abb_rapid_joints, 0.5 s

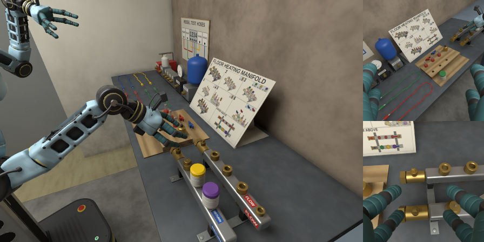R joints -14 23 27 124 18 -71 104, 458 -472 166, 67 -29 -68, -40 -92 0, 54, tips 19 -35 131, 19 35 131, -19 34 131, -19 -34 131. L joints 25 40 14 143 -93 89 -102, 398 155 449, 54 -72 -44, -84 -49 -24, 112, tips 19 66 131, 19 -66 131, -19 -66 131, -19 66 131. Torso joints 765. Base. Camera 159 -838 514, 56 63 -54, 73 -68 -4
T_ROB_R: MoveAbsJ [-14.5,22.7,26.7,124.0,18.3,-71.4,104.3], vmax, fine, tool0;
T_ROB_R: g_MoveTo 53.8;
T_ROB_R: Set_thumb [18.6,-35.0,131.2];
T_ROB_R: Set_index [18.6,35.0,131.1];
T_ROB_R: Set_middle [-18.6,34.2,130.7];
T_ROB_R: Set_ring [-18.6,-34.2,131.1];
T_ROB_L: MoveAbsJ [25.3,39.8,14.3,142.5,-93.5,88.9,-102.3], vmax, fine, tool0;
T_ROB_L: g_MoveTo 111.7;
T_ROB_L: Set_thumb [18.6,66.1,131.0];
T_ROB_L: Set_index [18.6,-66.2,131.0];
T_ROB_L: Set_middle [-18.6,-66.2,131.0];
T_ROB_L: Set_ring [-18.6,66.1,131.0];
Set_torso [764.7];
Set_base [0.0,0.0,0.0];

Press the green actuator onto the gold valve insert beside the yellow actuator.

T_ROB_R: MoveAbsJ [-12.6,17.9,7.8,128.2,8.7,-70.1,106.1], vmax, fine, tool0;
T_ROB_R: g_MoveTo 53.9;
T_ROB_R: Set_thumb [18.6,-35.2,131.2];
T_ROB_R: Set_index [18.6,35.3,131.1];
T_ROB_R: Set_middle [-18.6,34.8,130.7];
T_ROB_R: Set_ring [-18.6,-34.7,131.2];
T_ROB_L: MoveAbsJ [25.4,39.8,14.4,142.5,-93.4,88.9,-102.2], vmax, fine, tool0;
Set_base [-0.1,-0.1,0.0];
